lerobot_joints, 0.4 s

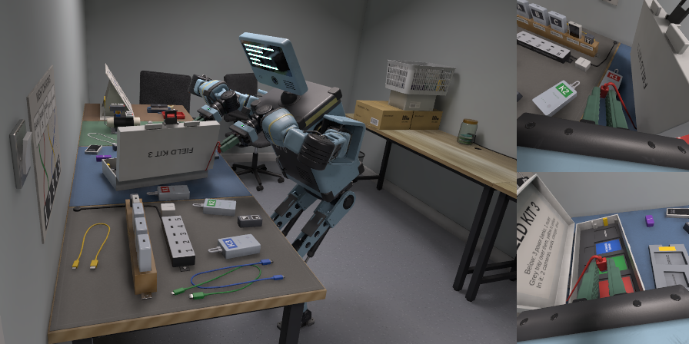R joints 142 43 -92 138 -132 92 94, 516 -150 183, 86 0 -50, 0 -100 1, 15. L joints 130 38 -81 135 -136 100 90, 519 124 184, 87 -1 -50, -1 -100 1, 11. Torso joints 319. Base. Camera 1220 1331 630, -55 -76 -35, -83 55 9
{"right_j1.pos": 141.8, "right_j2.pos": 43.3, "right_j3.pos": -92.1, "right_j4.pos": 137.8, "right_j5.pos": -132.3, "right_j6.pos": 92.0, "right_j7.pos": 93.9, "right_grip.pos": 14, "left_j1.pos": 130.3, "left_j2.pos": 37.8, "left_j3.pos": -80.5, "left_j4.pos": 135.4, "left_j5.pos": -136.2, "left_j6.pos": 99.7, "left_j7.pos": 89.5, "left_grip.pos": 10, "t1.pos": 319.3, "forward.pos": 0.0, "left.pos": 0.0, "turn_left.pos": 0.0}

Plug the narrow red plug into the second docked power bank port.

{"right_j1.pos": 140.5, "right_j2.pos": 43.5, "right_j3.pos": -93.7, "right_j4.pos": 138.8, "right_j5.pos": -135.1, "right_j6.pos": 92.2, "right_j7.pos": 95.4, "right_grip.pos": 0, "left_j1.pos": 128.7, "left_j2.pos": 37.7, "left_j3.pos": -81.8, "left_j4.pos": 136.2, "left_j5.pos": -138.8, "left_j6.pos": 99.8, "left_j7.pos": 90.8, "left_grip.pos": 0, "t1.pos": 319.2, "forward.pos": 0.0, "left.pos": 0.0, "turn_left.pos": 0.0}
